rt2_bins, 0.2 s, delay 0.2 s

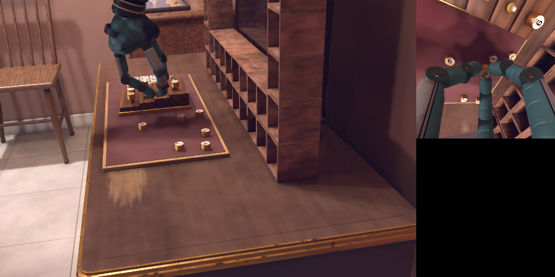R 283 -287 843, 19 -26 -95, 49 -81 32, 12, tips 0 -15 152, 12 7 151, -13 7 152. Base. Camera -482 -825 1143, 80 45 -41, 47 -88 -5

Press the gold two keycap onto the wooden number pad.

0 142 144 130 126 149 198 255 128 128 128 128 128 128 128 128 128 128 128 128
